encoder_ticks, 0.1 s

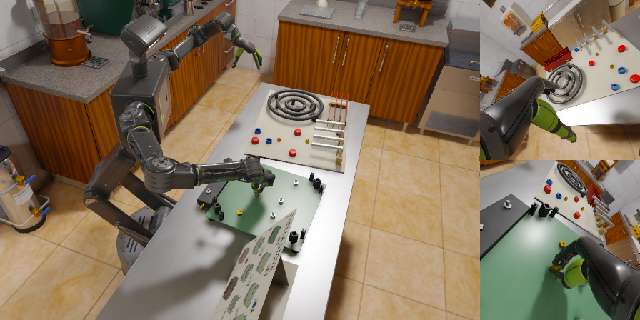R joints 103 66 -112 90 124 -54 -52, 498 -310 951, 0 0 -100, 45 89 0, 7, tips 12 32 124, 25 55 126, 6 53 125, -10 42 56, -22 41 51. L joints 102 64 -63 117 82 -98 49, 438 274 1168, 0 0 -100, -100 0 0, 96, tips 15 12 123, 21 -106 124, 4 -106 125, -13 -107 122, -28 -104 102. Torso joints 412. Base. Camera 425 -1293 1948, 0 76 -65, 100 2 3
3219,2795,777,3068,3460,1435,1453,7,12,32,124,25,55,126,6,53,125,-10,42,56,-22,41,51,3205,2780,1331,3377,2980,933,2608,96,15,12,123,21,-106,124,4,-106,125,-13,-107,122,-28,-104,102,412,0,0,2048

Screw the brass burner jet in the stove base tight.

3320,2834,666,3188,3292,1562,1789,0,20,51,118,21,43,120,6,47,122,-10,42,56,-21,41,51,3206,2781,1332,3377,2981,932,2608,96,15,12,123,21,-106,124,4,-106,125,-13,-107,122,-28,-104,102,411,0,0,2048
